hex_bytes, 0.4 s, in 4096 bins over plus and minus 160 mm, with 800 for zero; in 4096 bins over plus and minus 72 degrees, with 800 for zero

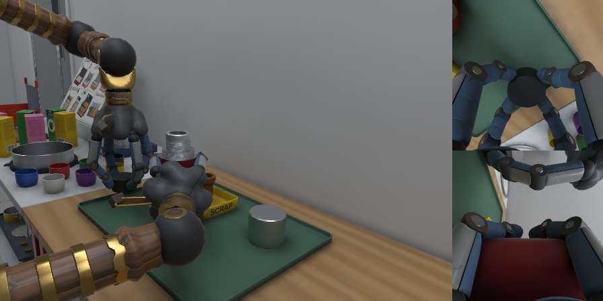R -98 257 721, -13 0 99, 69 -72 9, 24, tips 0 -23 171, 17 -1 170, -2 20 171, -16 1 171. L -238 295 772, 0 100 0, -71 0 -70, 50, tips 0 33 178, 36 0 178, 0 -36 179, -34 -1 179. Camera 370, 1 27 96, 100 -4 0

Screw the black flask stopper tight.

800800800800800800F5180080080080080080080C7FF7F88008008008617EF3847F78016B7D21800800800800800800800800800800800800
